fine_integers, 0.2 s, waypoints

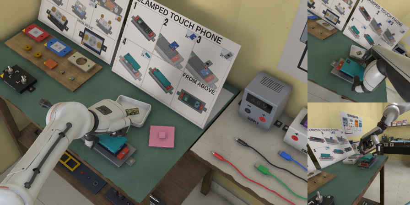R 481 311 54, -2 9 -100, 98 20 0, 30, tips 22 31 158, 23 101 158, 9 64 89, -14 61 80, -31 59 73. Camera 179 -301 1050, 39 48 -78, 78 -63 0
48067,31103,5363,-19401,-23748,-873,3033,2246,3086,15763,2329,10116,15847,910,6381,8949,-1410,6104,7979,-3113,5916,7250

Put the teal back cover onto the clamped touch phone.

48048,31104,5179,-19458,-23763,-830,1532,2273,3612,15582,2398,9637,15687,908,6383,8940,-1509,6163,7983,-3051,5916,7254
